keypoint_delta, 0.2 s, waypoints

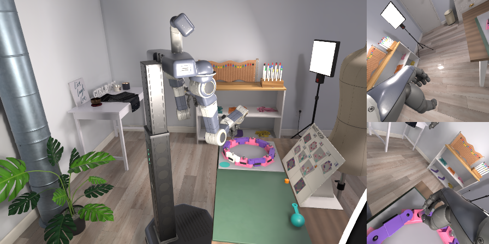R 307 745 1548, 0 100 0, -10 0 100, 10, tips 16 33 124, 24 57 125, 6 58 125, -10 43 56, -22 41 51. L 49 637 1884, 0 100 0, -91 0 -42, 49, tips 15 -15 124, 21 -79 125, 4 -79 125, -12 -79 122, -28 -81 109. Base. Camera 849, -2 38 93, 100 4 0

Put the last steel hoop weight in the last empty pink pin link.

R500502500498499510500499490t501513496i499494497m500493497r500500500l500500500 L500500500496500498504500502t500501500i500500500m500500500r500500500l500500500 B500500500
